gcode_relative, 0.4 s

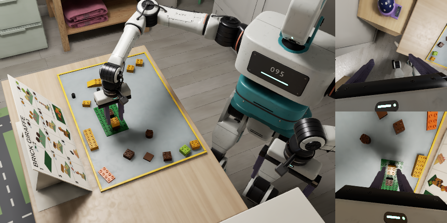R 452 -468 62, 0 0 -100, 89 -45 0, 42. L 475 180 285, 0 0 -100, 0 -100 0, 128. Base. Camera 1082 162 1193, -54 -33 -77, -58 81 6

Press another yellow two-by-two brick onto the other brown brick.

T1 G91 G1 X-23.2 Y57.5 Z29.6 A-0.1 B0.1 C15.6 S41.6
